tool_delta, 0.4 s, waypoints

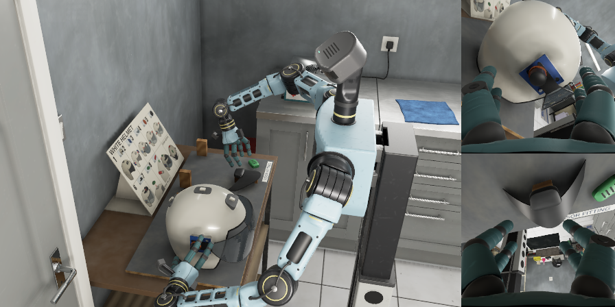R 48 1057 1705, 35 92 -18, 48 -2 88, 68, tips 19 -42 131, 19 42 131, -19 42 131, -19 -41 131. L -106 1049 1144, 22 0 97, 61 -78 -14, 112, tips 19 66 131, 19 -66 131, -19 -66 131, -19 66 131. Base. Camera 1189, 0 52 85, 100 -1 0

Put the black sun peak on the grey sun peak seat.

R513514517490507469501t500500500i500500500m500499500r500500500 L500500500t500499501i500500500m500500500r500500500 B500500500
